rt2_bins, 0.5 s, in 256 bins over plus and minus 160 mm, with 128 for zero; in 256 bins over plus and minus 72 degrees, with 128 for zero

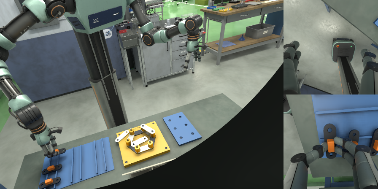R 237 -557 63, 0 0 -100, 85 -52 0, 10, tips 0 -13 145, 12 14 147, -12 14 147. L 497 259 210, 0 0 -100, 0 -100 0, 126, tips 0 75 145, 12 -74 147, -12 -74 147. Base. Camera 937 -578 680, -61 55 -58, 73 67 -14

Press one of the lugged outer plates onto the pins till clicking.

0 184 214 142 128 128 128 255 128 128 128 128 128 128 128 128 128 128 128 128 128 128 128 0 128 128 128 128 128 128 128 128 128 128 128 128
